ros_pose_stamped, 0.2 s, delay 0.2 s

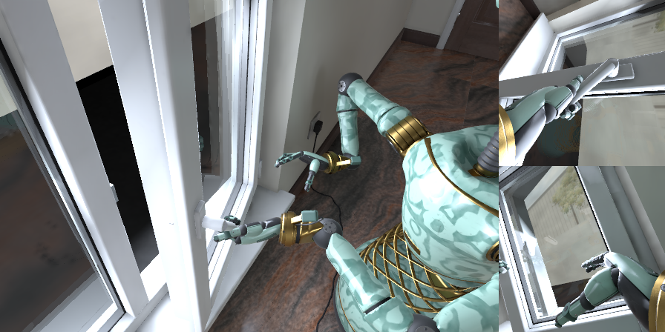R 319 -258 453, 80 57 -20, 60 -70 38, 81, tips 13 -10 103, 18 89 104, 3 90 105. L 544 -80 585, 58 -72 38, -77 -32 55, 0, tips 54 -82 64, 19 -43 65, 4 -44 60. Camera 621 328 1065, -22 -71 -67, -97 25 4
right_pose: {position: {x: 0.3186, y: -0.2582, z: 0.4534}, orientation: {x: -0.674, y: -0.380, z: -0.630, w: 0.070}}
right_gripper: {position: 0.0806}
right_thumb: {thumb_x: 0.0126, thumb_y: -0.0103, thumb_z: 0.1033}
right_index: {index_x: 0.0178, index_y: 0.0890, index_z: 0.1043}
right_middle: {middle_x: 0.0034, middle_y: 0.0896, middle_z: 0.1053}
left_pose: {position: {x: 0.5443, y: -0.0796, z: 0.5852}, orientation: {x: 0.554, y: -0.072, z: 0.596, w: 0.577}}
left_gripper: {position: 0.0000}
left_thumb: {thumb_x: 0.0544, thumb_y: -0.0821, thumb_z: 0.0642}
left_index: {index_x: 0.0187, index_y: -0.0429, index_z: 0.0653}
left_middle: {middle_x: 0.0042, middle_y: -0.0439, middle_z: 0.0599}

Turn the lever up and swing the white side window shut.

right_pose: {position: {x: 0.3183, y: -0.2586, z: 0.4532}, orientation: {x: -0.673, y: -0.380, z: -0.631, w: 0.070}}
left_pose: {position: {x: 0.5367, y: -0.0946, z: 0.6179}, orientation: {x: 0.519, y: 0.042, z: 0.557, w: 0.648}}
left_thumb: {thumb_x: 0.0538, thumb_y: -0.0805, thumb_z: 0.0668}
left_index: {index_x: 0.0187, index_y: -0.0410, index_z: 0.0605}
left_middle: {middle_x: 0.0042, middle_y: -0.0437, middle_z: 0.0555}
